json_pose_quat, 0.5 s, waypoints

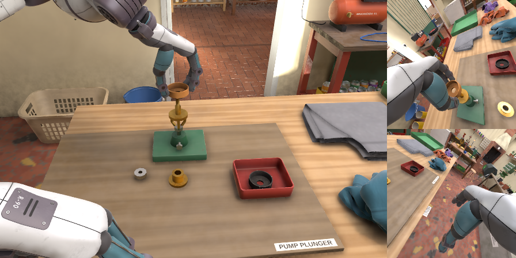R 684 -201 217, 0 0 -100, 100 0 0, 119, tips 21 -14 152, 30 130 154, 6 130 155. L 794 301 211, -1 0 -100, -84 -55 1, 50, tips 21 -22 153, 34 -93 154, 9 -92 154. Camera 812 -402 581, 3 81 -58, 100 -3 0
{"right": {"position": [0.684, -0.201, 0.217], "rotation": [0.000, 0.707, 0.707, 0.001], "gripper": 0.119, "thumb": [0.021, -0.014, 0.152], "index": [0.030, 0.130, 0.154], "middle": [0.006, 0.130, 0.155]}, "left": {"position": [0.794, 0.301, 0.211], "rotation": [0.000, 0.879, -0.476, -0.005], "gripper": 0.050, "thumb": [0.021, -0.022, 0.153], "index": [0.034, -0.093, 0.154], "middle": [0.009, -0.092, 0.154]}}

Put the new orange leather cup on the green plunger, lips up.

{"left": {"position": [0.794, 0.298, 0.196], "rotation": [-0.001, 0.880, -0.476, -0.004], "gripper": 0.035, "thumb": [0.022, -0.029, 0.152], "index": [0.034, -0.089, 0.154], "middle": [0.009, -0.089, 0.153]}}
